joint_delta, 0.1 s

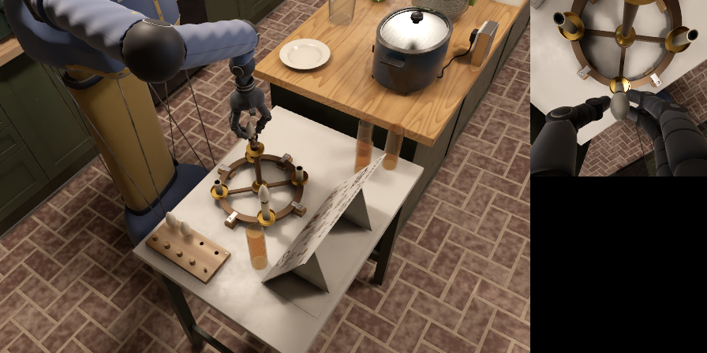R joints 101 23 -122 125 -62 -8 -32, 553 -64 163, 1 0 -100, -77 -64 -1, 21, tips 0 -23 177, 15 21 178, -15 20 178. Torso joints 843. Base. Camera 1180 -1000 1255, -34 54 -77, 88 46 -7

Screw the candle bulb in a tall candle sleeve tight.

R489508514498487499744485t500508497i500492498m500494498 B500500500
